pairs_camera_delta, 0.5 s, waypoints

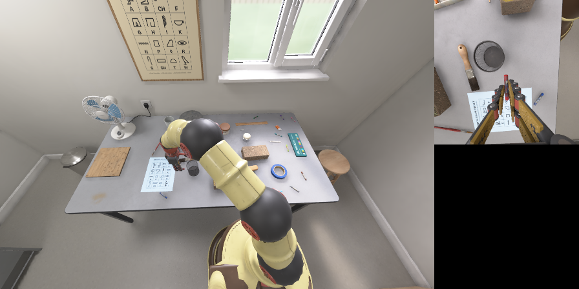R -252 152 950, -2 61 79, 0 79 -61, 10. Base. Head -3 53. Camera 992, 0 -60 -80

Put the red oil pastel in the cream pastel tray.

position x=+162 y=-78 z=+72 rotation rx=+0.2 ry=-4.5 rz=-6.9 grip=-3 | base forward=+0 left=+0 turn_left=+0.0
